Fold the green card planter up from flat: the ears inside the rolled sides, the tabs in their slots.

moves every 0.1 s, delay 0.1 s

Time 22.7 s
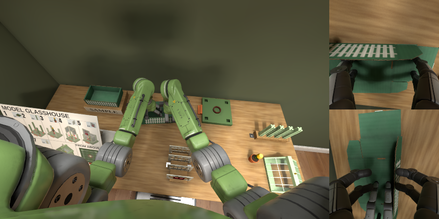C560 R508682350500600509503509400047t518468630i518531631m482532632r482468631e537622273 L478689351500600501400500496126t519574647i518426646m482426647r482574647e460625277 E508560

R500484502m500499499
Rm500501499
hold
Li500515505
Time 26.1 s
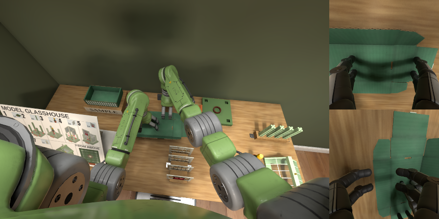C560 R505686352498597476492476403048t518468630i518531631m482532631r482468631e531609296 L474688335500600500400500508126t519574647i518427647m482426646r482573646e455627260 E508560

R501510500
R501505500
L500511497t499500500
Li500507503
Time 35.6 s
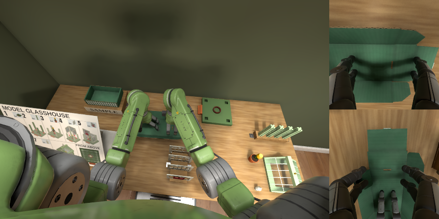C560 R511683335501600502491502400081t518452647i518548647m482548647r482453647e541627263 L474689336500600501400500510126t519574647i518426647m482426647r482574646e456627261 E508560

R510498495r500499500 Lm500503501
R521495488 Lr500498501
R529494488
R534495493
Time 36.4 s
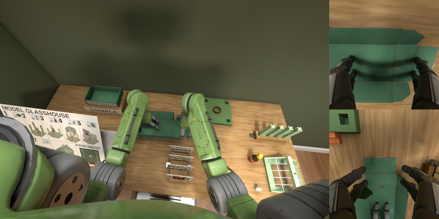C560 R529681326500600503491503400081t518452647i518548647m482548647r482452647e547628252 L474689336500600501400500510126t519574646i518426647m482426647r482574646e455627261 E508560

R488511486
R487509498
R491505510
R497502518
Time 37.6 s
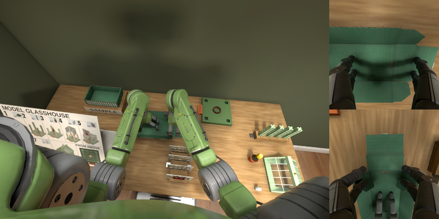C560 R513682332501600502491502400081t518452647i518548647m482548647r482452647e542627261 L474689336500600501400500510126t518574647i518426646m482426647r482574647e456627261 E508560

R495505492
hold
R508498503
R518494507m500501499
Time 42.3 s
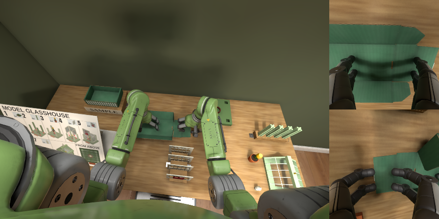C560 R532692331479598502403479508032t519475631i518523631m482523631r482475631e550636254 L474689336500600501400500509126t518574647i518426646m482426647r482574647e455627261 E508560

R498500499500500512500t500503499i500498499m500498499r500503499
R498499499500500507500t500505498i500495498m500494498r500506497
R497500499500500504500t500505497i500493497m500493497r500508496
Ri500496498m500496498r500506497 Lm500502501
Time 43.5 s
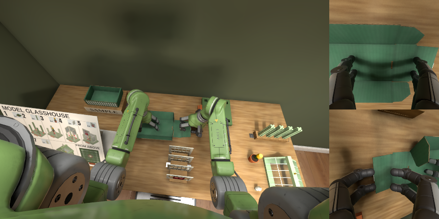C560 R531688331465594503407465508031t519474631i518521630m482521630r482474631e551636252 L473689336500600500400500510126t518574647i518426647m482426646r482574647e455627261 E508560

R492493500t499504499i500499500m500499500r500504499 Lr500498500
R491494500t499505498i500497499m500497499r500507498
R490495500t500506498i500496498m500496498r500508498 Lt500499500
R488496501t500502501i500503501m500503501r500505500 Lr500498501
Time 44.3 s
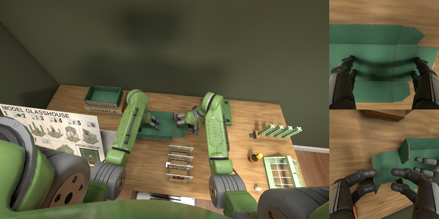C560 R526682331466594504406466509028t518479629i518522631m482522631r482474629e550635254 L473689336500600501400500509126t518574646i518426647m482426647r482574646e455627262 E508560

R518501498
R526508498t500497502 Lt501497501m500502501
R523517499t500499500r500498500
R514523499t500501500 Lr500499501
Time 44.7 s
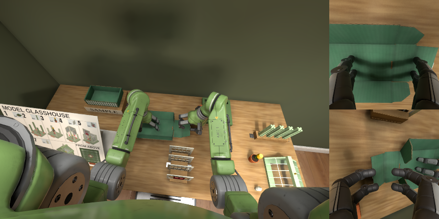C560 R531682330465594503407465508031t518476631i518523631m482523631r482480631e552635253 L474689336500600500400500510126t518573647i518425647m482426646r482573647e456627261 E508560

R505523500t500501499r500497499 Lt500498501
R500516501
Rr500499500 Lm500503501
hold
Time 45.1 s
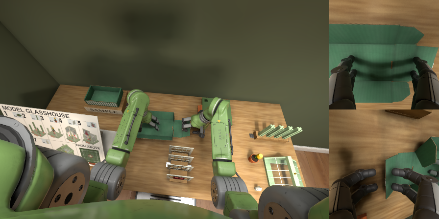C560 R535690330465594503407465508030t518477630i518523631m482523631r482478630e552636252 L474689336500600501400500510126t519573647i518426647m482426646r482574647e455627261 E508560

R500501501 L500501501500500500500i500505501
hold
hold
Rt500499501 Li500499500m500499500r500499500
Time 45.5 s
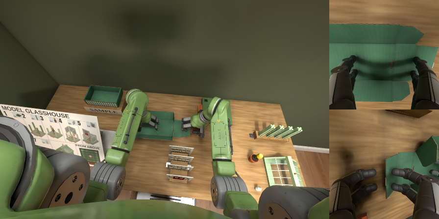C560 R535690330465594502407465508030t518478630i518523631m482523631r482477631e552636252 L473688336501600500400501510126t519573647i518429647m482428647r482574647e455627261 E508560

Lt499498501
Li500498500m500499500
R500501498t500499501 L501507498500499502500
R499502497501500503500 L501513496500499504500i500498499
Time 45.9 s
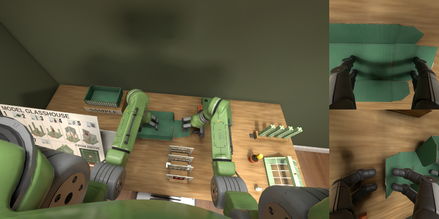C560 R535690330465594503407465508030t518477630i518523631m482523631r482477631e552636252 L474688336500600501400500510126t518573647i518428647m482427647r482573647e455627261 E508560

Rt500499501 L500514495499499504500t500499500r500501500
R499503498500500502500 Lt500500499m500501500
Lt500501500m500502501
L498513496i500504502m500503501
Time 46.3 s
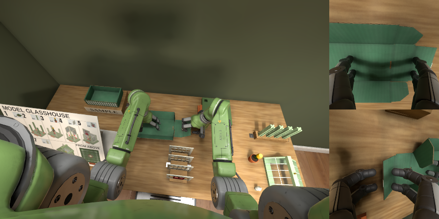C560 R534690330463593503407463507030t518477631i518523631m482523631r482477631e552636252 L474689336499600501400499508126t518573647i518423645m482423646r482574647e455627262 E508560

Lm500504502
R493503500 Li500505503
R484502500 Lm500505502
R480502501 Li500506503
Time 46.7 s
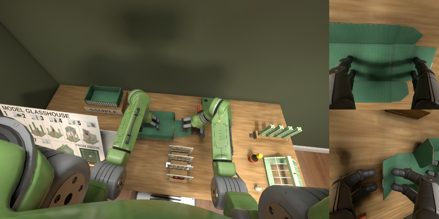C560 R534690330464593503407463508031t518476631i518523631m482523631r482477631e552636252 L474689336499600501400499508126t518573647i518423645m482424646r482574647e455627262 E508560

R481502502 Lt501501500m500505502
R483502501 Lt501501499i500507502m500505502
R484502501 Lm500506502
R487495501t500501501 Li500507503r500499500
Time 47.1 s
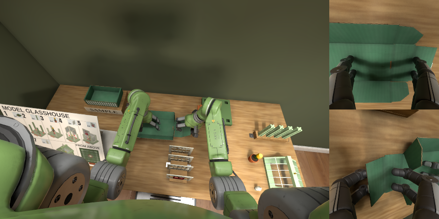C560 R526690331464593503407463508031t518476631i518523631m482523631r482477631e551636252 L474689336499600501400499509126t518573647i518424646m482424646r482574647e455627262 E508560

R489486500t500501500 Li500508503
R489480501 Lm500506503r500499500
R488479502
R485482502t500501499r500501499 Li500509503m500507503
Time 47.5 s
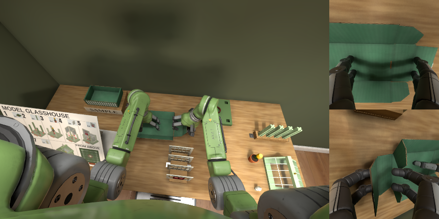C560 R521685331463593503408463508031t518476631i518523631m482523631r482476631e550636253 L474689336499600501400499509126t519574646i518424646m482425646r482575646e455627261 E508560

R482483502 Li500509504
R480487502 Lr500498501
R479489503 Li500510504m500507503
R485486502
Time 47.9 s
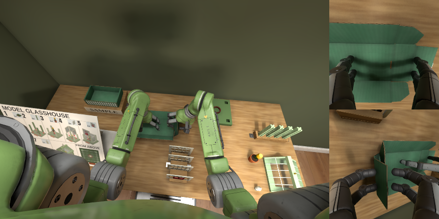C560 R514678331463593503408463508030t518477631i518523631m482523631r482477630e548635255 L474689336500600501400500509126t519574646i518424646m482425646r482575646e455627261 E508560

R495481501500500499500 Lm500508503
R508478500500500497500 Li500511504
R518477500499500496500 Lt500500501r500497501
R526485499499500495500 Lm500508503
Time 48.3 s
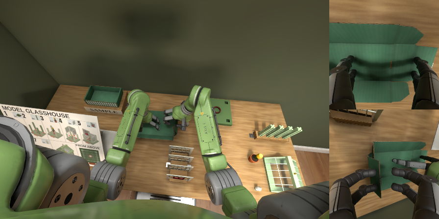C560 R512670331465593504407465508030t518477631i518523631m482523631r482477630e548633257 L474689336500600501400500509126t519574646i518424646m482425646r482575646e455627261 E508560

R531495498499500495500 Li500511504
R531501498499499496500 Lt500499500i500512504m500508503
R526501499499499497500 Lm500509503
R515501500
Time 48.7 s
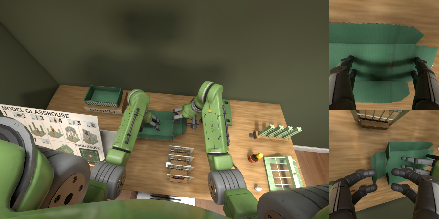C560 R525666330470595503405470508030t518477631i518523631m482523631r482477630e549631256 L474689336500600501400499509126t519574647i518425646m482425646r482574646e455627261 E508560

hold
R500501501500500499500 Li500512504
Li500513504
Lr500496501
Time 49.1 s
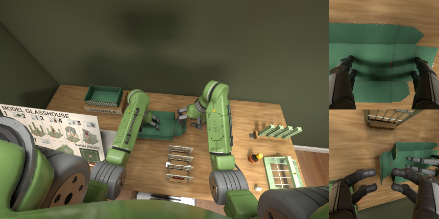C560 R529666330472596502404472507030t518477631i518523631m482523631r482477630e550630256 L474689336500600501400500509126t519575646i518425646m482425646r482575646e455627261 E508560

Lr500496502
Lt499498501
hold
R499500500 Li500514505m500509504
Lt500497501
R499501501
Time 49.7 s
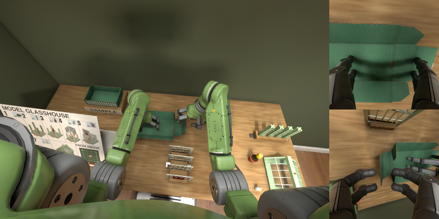C560 R528666330472596502404472507030t518477631i518523631m482523631r482477630e550630256 L474689336500600501400500508126t518575647i518425646m482425647r482574647e455627261 E508560

Lm500510503
L497513496
R499500501 L498510497499499503500i500515505
R500500503 L499509500
R502500509 L501509506r500496502
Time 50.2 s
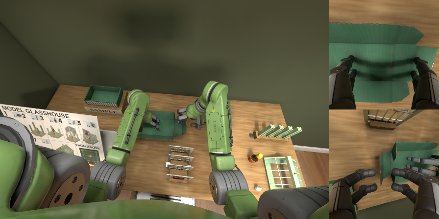C560 R528666330472596502404472507030t518477631i518523631m482523631r482477630e550630256 L474689336500600501400500508126t518575646i518426646m482426647r482574647e455627261 E508560

R504500515 L503509513r500495502
R506501520 L505509518499499503500
R508501523 L506509521
R508500525 L507509523i500512504m500507502
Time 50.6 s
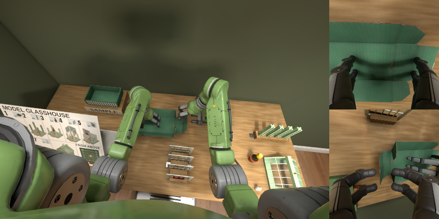C560 R530666336472596502404472507030t518477631i518523631m482523631r482477630e550629261 L476689342500600500400500509126t518574646i518428647m482428647r482575647e457627267 E508560

R508500526 L508509524500498503500m500506502r500495501
R509500526500499500500 L508509524i500510503
R508501525 L508509524m500504502
R508500524 L507509522i500509503
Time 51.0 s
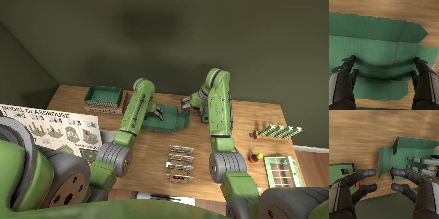C560 R534666346472596501404472507030t518477631i518523631m482523631r482477630e551626271 L480689352501600500400501508126t518574646i518429648m482429647r482573647e460625278 E508560

R507500522 L507509520t501497501m500503501
R506500518 L506509517i500508502m500503501
R504500513 L504509511t500498501i500507502r500497501
R502500506 L501509504m500502501r500498501
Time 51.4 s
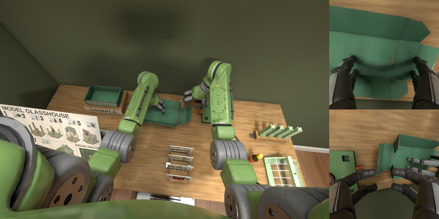C560 R537666355472596501404472506030t518477631i518523631m482523631r482477630e552623280 L483689361500600500400500507126t519574647i518428647m482428647r482572647e463622287 E508560

L499509499500499503500i500507503
Lt500498501i500506503m500502501r500499501
Lm500502501
Lr500500501
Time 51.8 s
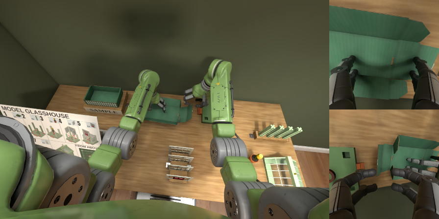C560 R538666356472596502404472507030t518477631i518523631m482523631r482477630e552623281 L484689363500600500400500507126t519573647i518427647m482427647r482572647e463622289 E508560

Li500506502
Lm500501501r500501500
Lt500499500
Lt499500500m500501500
Li500505501r500502499
hold
Lm500501500r500502499
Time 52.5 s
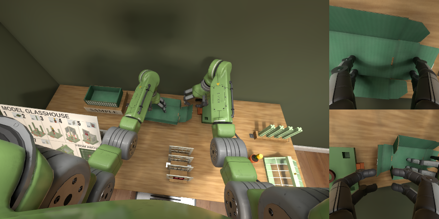C560 R538666356472596502404472507030t518477631i518523631m482523631r482477630e552623280 L484689363500600501400500507126t518574647i518427647m482427647r482573648e463622289 E508560

Li500504502m500501500r500502499
Lm500499500
Lr500503499
Lt501500500
L499509496r500502499
L499507496
L499500496t500501499r500501499
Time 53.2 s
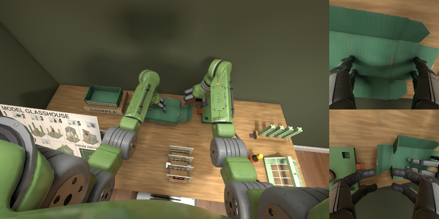C560 R538666356472596502404472507030t518477631i518523631m482523631r482477630e552623280 L484689363500600501400500507126t519574647i518426647m482426647r482575646e463622289 E508560

L499490496
L499478497500500501500i500504501r500499500
L500472498500503500500i500499500r500499501
L500478498500514499500t500499501i500496499r500499501
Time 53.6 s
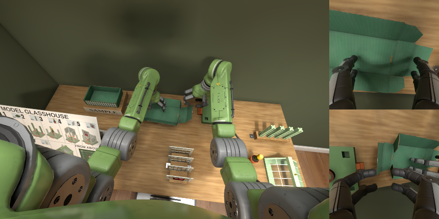C560 R537666356472596501404472507030t518477631i518523631m482523631r482477630e552623279 L483683361499600500400499507126t519575646i518431648m482426647r482575646e463620287 E508560

L500488497500525500500
L500494498500531500500i500498499
L500497499500534500500
L500497499500536500500
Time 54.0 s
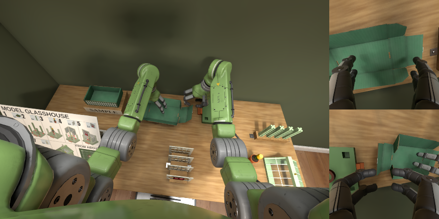C560 R537666356472596502404472507030t518477631i518523631m482523631r482477630e552623280 L484678361500600500410500544126t519574647i518427647m482426647r482574647e463620287 E508560

L500497498500536500500
L500497498500536500500
L500497498500536500500
L501497497500536500500
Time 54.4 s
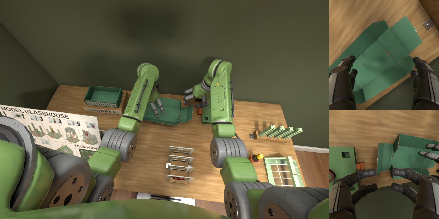C560 R537666356472596502404472507030t518477631i518523631m482523631r482477630e552623279 L484677361500600501446499584126t519574647i518426647m482426647r482574647e463621286 E508560

L501497497500536500500
L500497498500536500500
L500498498500531500500
L500499498500518500500
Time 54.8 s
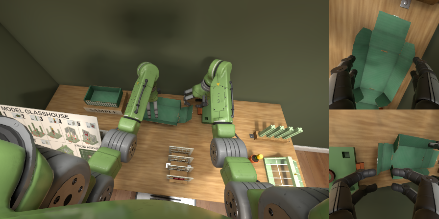C560 R537666356472596502404472507030t518477631i518523631m482523631r482477630e552623279 L484676360500600500497500600126t519574647i518426647m482426647r482574647e463622286 E508560

L500499499
hold
hold
Lt500501499i500499499m500499499
Lt500507496i500493497m500494497r500506497
